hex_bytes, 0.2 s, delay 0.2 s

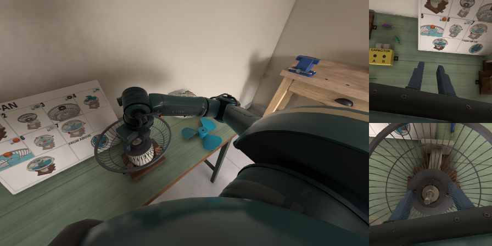R -180 371 299, -30 93 20, 54 0 84, 71. L -514 239 89, -28 84 47, 86 0 50, 27. Base. Head -38 43. Camera 506, 0 69 73, 100 0 0

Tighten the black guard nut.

7FC8067F48006667FD5AA800800800800800800C1C800800800800800
